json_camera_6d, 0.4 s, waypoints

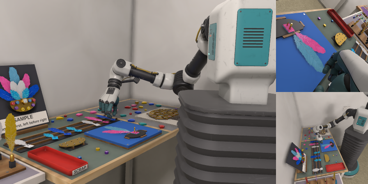R -119 117 1261, -4 98 18, -28 16 -95, 16, tips 17 25 107, 17 68 108, 6 44 74, -10 40 66, -21 39 59. Base. Camera 391, 4 -98 -18
{"arm": {"position": [-0.119, 0.117, 1.261], "rotation": [0.959, 0.085, -0.270, -0.281, 0.165, -0.946], "gripper": 0.016, "thumb": [0.017, 0.025, 0.107], "index": [0.017, 0.068, 0.108], "middle": [0.006, 0.044, 0.074], "ring": [-0.010, 0.040, 0.066], "little": [-0.021, 0.039, 0.059]}, "base": [0.000, 0.000, 0.000]}

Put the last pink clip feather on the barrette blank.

{"arm": {"position": [-0.158, 0.127, 1.309], "rotation": [0.987, 0.054, -0.148, -0.155, 0.169, -0.973], "gripper": 0.016, "thumb": [0.017, 0.025, 0.107], "index": [0.017, 0.068, 0.108], "middle": [0.006, 0.044, 0.074], "ring": [-0.010, 0.040, 0.066], "little": [-0.021, 0.039, 0.060]}, "base": [0.000, 0.000, 0.000]}
